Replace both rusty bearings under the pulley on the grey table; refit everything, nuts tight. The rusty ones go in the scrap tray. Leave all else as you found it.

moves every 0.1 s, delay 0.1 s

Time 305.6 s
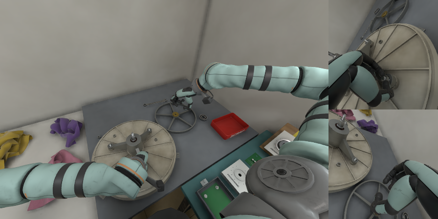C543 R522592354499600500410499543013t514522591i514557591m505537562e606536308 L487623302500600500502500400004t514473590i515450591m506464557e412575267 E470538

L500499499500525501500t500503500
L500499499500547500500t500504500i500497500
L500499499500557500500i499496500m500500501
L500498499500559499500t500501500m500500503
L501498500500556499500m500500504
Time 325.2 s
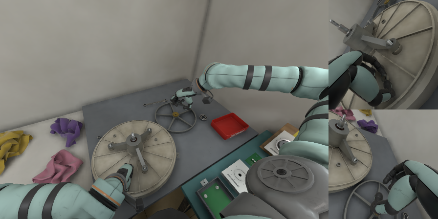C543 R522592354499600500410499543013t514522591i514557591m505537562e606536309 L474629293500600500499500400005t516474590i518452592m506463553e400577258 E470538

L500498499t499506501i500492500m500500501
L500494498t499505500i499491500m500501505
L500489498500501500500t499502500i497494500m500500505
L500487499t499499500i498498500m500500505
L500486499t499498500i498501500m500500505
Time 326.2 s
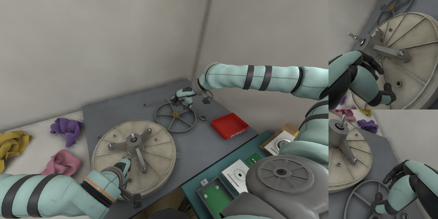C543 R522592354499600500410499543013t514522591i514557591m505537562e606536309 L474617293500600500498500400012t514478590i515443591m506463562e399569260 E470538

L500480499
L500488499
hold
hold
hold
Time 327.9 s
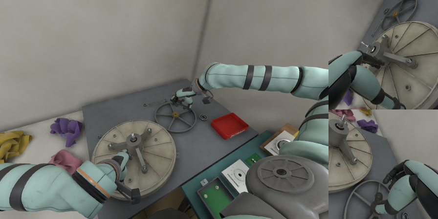C543 R522592354499600500410499543013t514522591i514558592m505537562e606536309 L474608293500600500498500400081t513510603i520414605m506411605e399562262 E470538

Rt500475512i504527510m500537540
Rt500475505m501548531
Rt498483499i505509499m501536514
Ri503504499m501522501
Rt499496499
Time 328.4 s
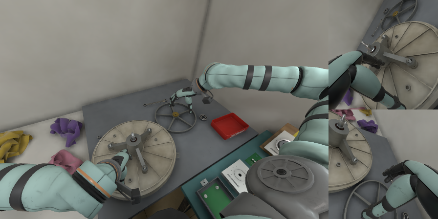C543 R522592354499600500410499543077t514493604i518586605m505580606e606536309 L474608293500600500498500400081t513511603i520414605m505411605e399562262 E470538

hold
hold
Rm500501500
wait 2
L499497499i500499500m500501500
L499487499t500499500
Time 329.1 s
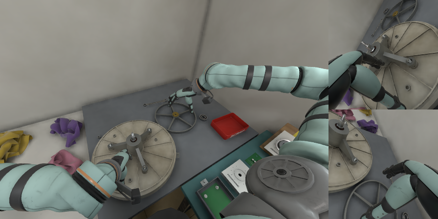C543 R522592354499600500410499543081t513489603i520589604m505590605e606536309 L474608293500600500498500400081t513511603i520414605m505411605e399562262 E470538

L500476499t500494502i500501501m500503501
L500466503500504500500t500498500i500501500m500502500
L500460510500511500500t500495501
L501469519500520500500t500490502i500501500m500504500
L500482528500528500500t499500500i500496499m500501500
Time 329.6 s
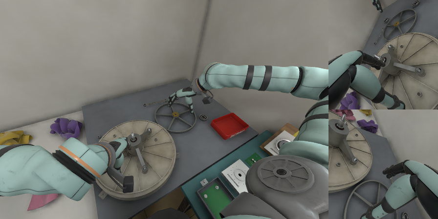C543 R522592354499600500410499543081t513489603i520589604m505590605e606536309 L474593297499600500486500401077t513505604i520418606m505413605e397552262 E470538

L500492532500531499500t500503500e495528493
L500498533501532499500t500505499e502529498
L500501532501532499500i500499500e507523503
L501502532501532500500e513518508
L501505529501529500500
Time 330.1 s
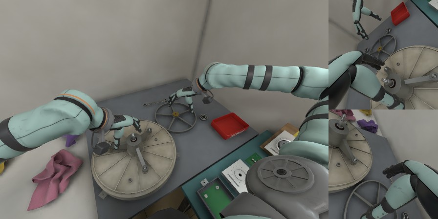C543 R523592354500600500410499543081t513489603i520589604m505590605e607535308 L475590315500600499433499426079t513506604i520414605m505415605e397562260 E470538

L501510524501525500500
L500519514501516500500
L499526505501507500500
L499526500
L499521498
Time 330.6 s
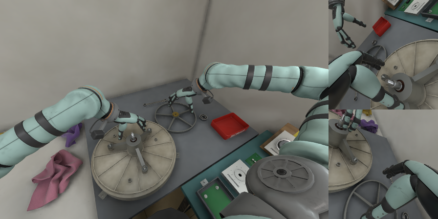C543 R522592354499600500410499543081t513489603i520589604m505590605e606535308 L475601324500600499413500451080t513507604i520415606m505415605e404571263 E470538

L500512498501500500500
hold
hold
hold
L499503499
L499508499
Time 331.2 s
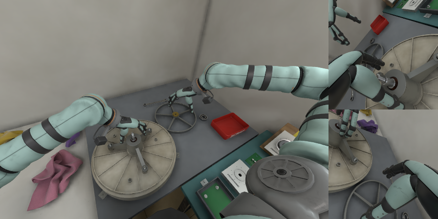C543 R522592354499600500410499543081t513489603i520589604m505590605e606536308 L475605324500600500413500451080t513507604i520415606m505415605e404575262 E470538

L499509498
L499509498
L500509499
L500508499t500497500i500501500m500502500
L499505498t500494500i500503500m500505500
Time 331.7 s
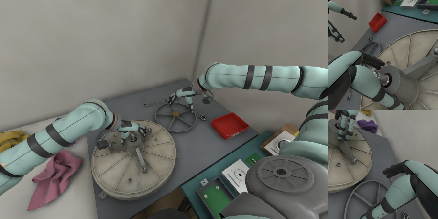C543 R522592354499600500410499543081t513489603i520589604m505590605e606536308 L475611324500600500413500451080t513507604i520415606m505415605e405578261 E470538

Li500503500
Lt500495500i500503500m500505500
Lt500495500i500503500m500505500
Lt500495500i500503500m500505500
L500498499t500495500i501503500m500505500
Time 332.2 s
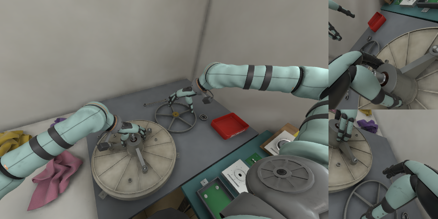C543 R522592354499600500410499543081t513489603i520589604m505590605e606536308 L475613324500600500413500451066t513499605i519420606m505421605e405579261 E470538

Lt500495500i501503500m500505500
Lt500499500i500503500m500505500
Lt500501500i500503500m500505500
Li500503500m501500500
Lm500499500
Li500503500
hold
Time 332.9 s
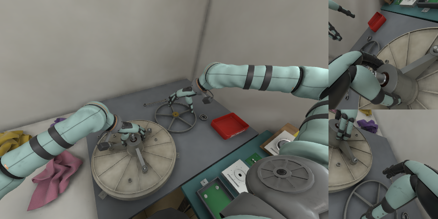C543 R522592354499600500410499543081t513489603i520589604m505590605e606536308 L475613324500600500413500451058t513497604i520427606m505426605e405579261 E470538

Li500503500
Lt500486500i499505500m500507499
Lt501471496i499512499m500514497
Lt503461491i498518498m500519496
Li499518498m500518496
Lt503461490i498521497m500520495
hold
L500496498
L500493498
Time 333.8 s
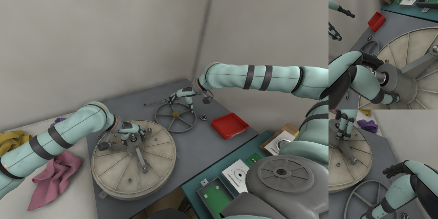C543 R522592354499600500410499543081t513489603i520589604m505590605e606536308 L475613324500600500413500451052t512493605i520428606m505428605e405579261 E470538

L500491499
L500490499
L500488498
L500485498
L500483499
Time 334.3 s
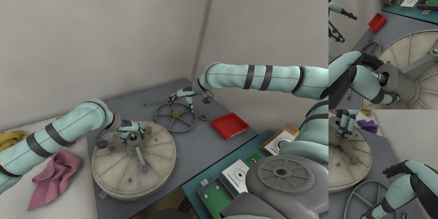C543 R522592354499600500410499543081t513489603i520589604m505590605e606535308 L475609324500600500413500451052t512493605i520428606m505428605e405577261 E470538

L500482499
L499480499
L499479499
L500481498
L500481498
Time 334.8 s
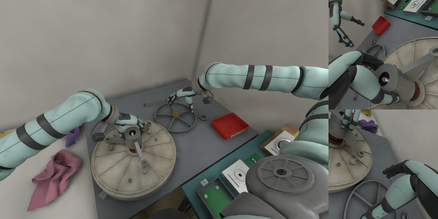C543 R522592354499600500410499543081t513489603i520589604m505590605e606535308 L475600324500600500413500451052t512493605i520428606m505428605e404571263 E470538

L500479498
L500476498
L500473498
L499470499
L499471499
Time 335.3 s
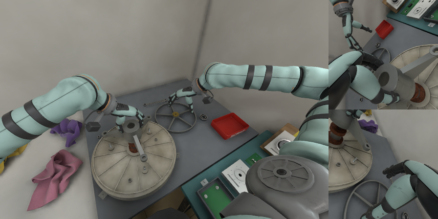C543 R522592354499600500410499543081t513489603i520589604m505590605e606535308 L475589324500600500413500451052t512493605i520428606m505428605e403564264 E470538

L500476498
L500485498
hold
hold
Lt505461489
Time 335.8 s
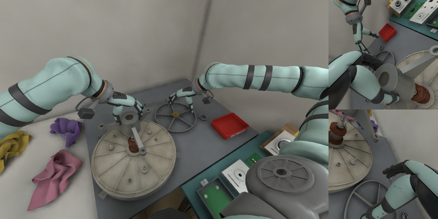C543 R522592354499600500410499543081t513489603i520589604m505590605e606535308 L475580324500600500413500451052t512493605i520428606m505428605e403557266 E470538

L498497498
L488497495e494504495
L477498492e487507489
L468498489
L462497487t501462489
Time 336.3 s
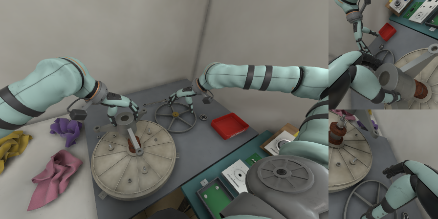C543 R522592354499600500410499543081t513489603i520589604m505590605e606536308 L469580323500600500413500451052t515493605i520428606m505429605e400559263 E470538

L459497486
R498498498t500508502i500497501m500497501 L459497486
R491497493498500500500t500510501i500492501m500491500 L459498486
R482496487497500501500t500509501i500488501m500488500 L459499487499499500500
R472495481496500502500t500505500i500490500m500489500 L459501487499496500500
